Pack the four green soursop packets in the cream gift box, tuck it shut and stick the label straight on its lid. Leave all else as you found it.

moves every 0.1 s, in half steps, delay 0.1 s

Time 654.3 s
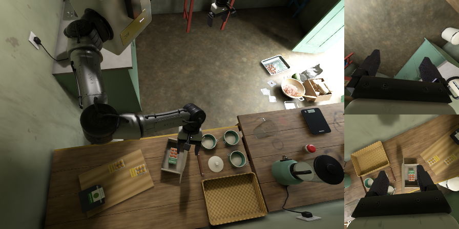C568 R529680276495577436400500507067e457618285 L578677476505600496412503452094e538631550

B536449560
B536444563
B534440565
B532438566
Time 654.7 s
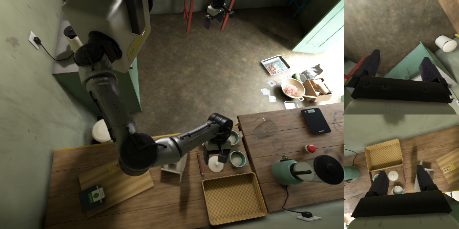C568 R560679267507577436401500489067e487618262 L572677472506600497422503437094e519631538

B528438565
B524439563
B520440560
B516443556
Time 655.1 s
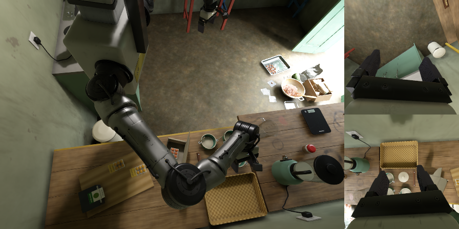C568 R585679262518577439404500472067e518618243 L561677466506600498434503425094e495631519

B512449551
B508454546
B506461539
B504469531
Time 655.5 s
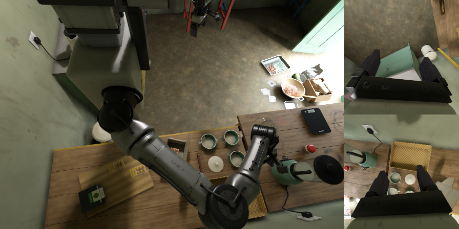C568 R608679261529577443411500455067e541618231 L547677458506600499449503414094e474631501

B502477523
B501485515
B500493507
hold
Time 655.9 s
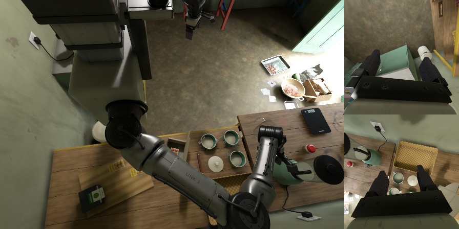C568 R616679262533577445415500448067e551618227 L540677453506600500456503410094e465631491

hold
hold
hold
R513544495503490479500 L504520455483508504495
